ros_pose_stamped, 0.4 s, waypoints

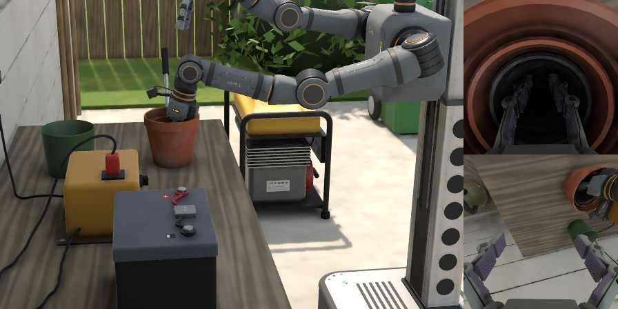R 683 -94 323, 26 15 -95, 17 97 20, 106. L 731 120 46, 25 -11 -96, -39 -92 0, 36. Camera 818 2114 757, -12 -93 -35, -99 13 0
right_pose: {position: {x: 0.6827, y: -0.0945, z: 0.3235}, orientation: {x: 0.098, y: 0.983, z: 0.087, w: 0.126}}
right_gripper: {position: 0.1060}
left_pose: {position: {x: 0.7315, y: 0.1202, z: 0.0458}, orientation: {x: 0.971, y: -0.197, z: 0.134, w: 0.029}}
left_gripper: {position: 0.0358}

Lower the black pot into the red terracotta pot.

right_pose: {position: {x: 0.6821, y: -0.0940, z: 0.3239}, orientation: {x: 0.098, y: 0.983, z: 0.088, w: 0.126}}
left_pose: {position: {x: 0.7311, y: 0.1198, z: 0.0961}, orientation: {x: 0.970, y: -0.197, z: 0.139, w: 0.028}}
left_gripper: {position: 0.0138}
